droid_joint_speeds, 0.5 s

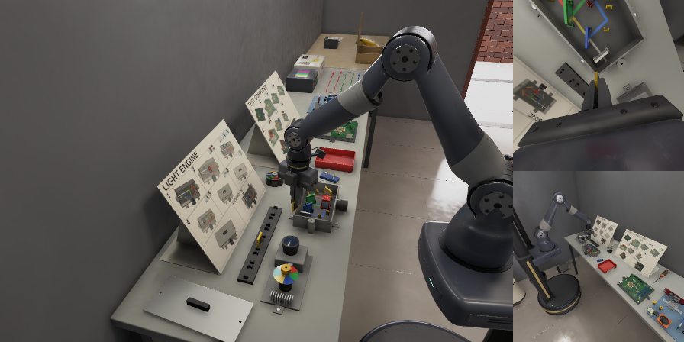R joints 22 46 84 0 49 100, 503 -182 103, 1 0 -100, -84 55 0, 4. Torso joints 536. Base. Camera 508 721 771, 11 -84 -53, -99 -11 -2

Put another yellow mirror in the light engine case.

[0.37, -0.11, 0.38, 0.01, -0.27, 0.34, 1.00, 0.000, 0.000, 0.000, 0.000]
